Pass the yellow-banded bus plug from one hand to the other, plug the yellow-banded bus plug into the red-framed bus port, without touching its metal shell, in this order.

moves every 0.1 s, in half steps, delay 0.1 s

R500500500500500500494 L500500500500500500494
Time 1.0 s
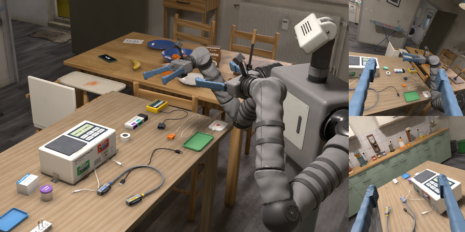C528 R479687688422515440442518580124e580742712 L531643596449513585582478553124e568694482

R493500491501498504500 L500500500498498498500
R482500477502496512486 L498502500499492492488
R465500454504492523500 L496502499496486485500
R451502431505490533479 L494504499497480479482
R441500415503490541500 L492506499496478475500
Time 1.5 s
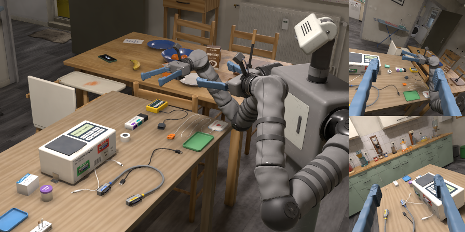C528 R475687683422510438439512578105e578744709 L531644596445516582578475557106e567692482

R439500405501492545492e457548406 L490508498494476473495
R440498399498494548500e459550390 L488510500494474473500
R442498395496498548493e464548376 L486512500492474472494
R444498394492504547500e469544365 L484514499494474473500
R445498390491510545492e478540350 L482516499494474473494
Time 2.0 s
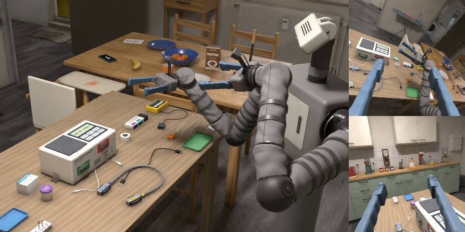C528 R463687663426485434435491575087e570752691 L528646596437530571561464570095e563678483

R446502386487516540500 L480520501494474473500
R446508382486522536492 L477522502492474472494
R449518380485530530500 L473526502494474473500
R453528379486534524500 L471528503494474473500
R465526403490530514500e531498359 L477524502496480477500
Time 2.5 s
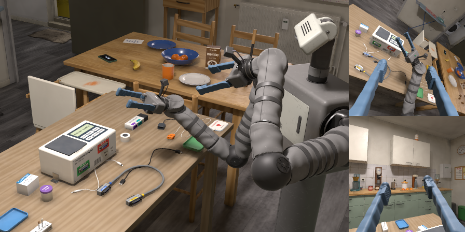C528 R452688640425460447450482585071e568759658 L524650596432546557539457581083e559665488

R479518440493520507500e525500443 L486514502
Re517506521
Re511510571
R496510485500504498492e513508567 L496506501498496498495
R490530452498516498500e524504504 L486518502498488489500
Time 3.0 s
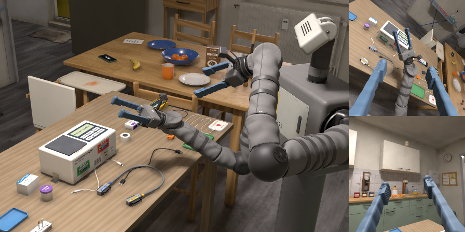C528 R448691630422454458461484591071e572760647 L521652597433552552530455584083e557660491

R485540431499524496500e528500452 L477526502497484483500
R487534441498520498500e523500459
Re508502501 L490510500
R499512484500506498492e505502521 L495506503499496496494
R499532459505514493500 L483518503498490489500
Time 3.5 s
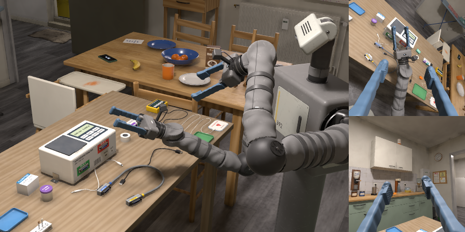C528 R446697620417455468471485595058e576761645 L518656597433558546520455587073e556658494

R499550435508522489500e535494425 L475530504497484483500
R500544439506520491500e528494438 L477528502496486485500
Re513500484
Re499502518
R500502498
